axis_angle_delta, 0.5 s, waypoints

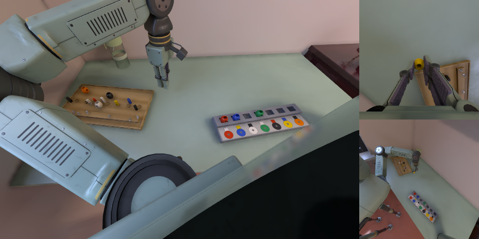R 592 -155 105, 0 1 -100, -65 76 0, 20. Base. Head -27 57. Camera 218 -31 427, 48 -24 -84, -45 -89 0

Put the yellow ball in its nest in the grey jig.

position: -12.5 -15.9 -0.1; rotation: -0.03 0.02 1.00 13.2; gripper: 1.6
base: 0.0 0.0 0.0
